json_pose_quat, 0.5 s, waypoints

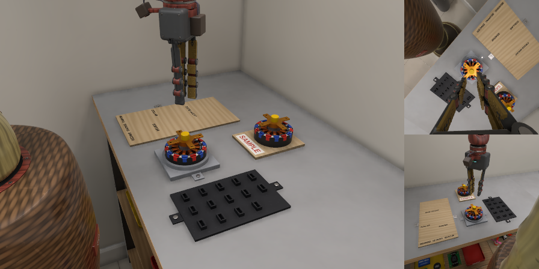R 399 190 179, 0 0 -100, 48 88 0, 28. Camera 335 -479 471, 13 85 -51, 99 -16 -1
{"arm": {"position": [0.399, 0.190, 0.179], "rotation": [0.001, -0.250, -0.968, -0.001], "gripper": 0.028}}

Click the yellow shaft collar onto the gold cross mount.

{"arm": {"position": [0.400, 0.191, 0.185], "rotation": [0.001, -0.250, -0.968, 0.000]}}
